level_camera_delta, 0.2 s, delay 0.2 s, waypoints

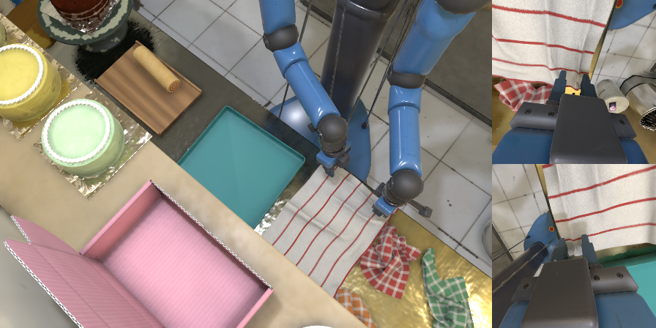R 202 1215 404, 15 98 -14, -68 0 -73, 30. L 333 1216 281, -1 100 -1, 68 1 73, 30. Base. Camera 2078, -5 94 33, 100 5 0

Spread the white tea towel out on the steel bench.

R487488504499500500540 L500499498500500499510 B500500500
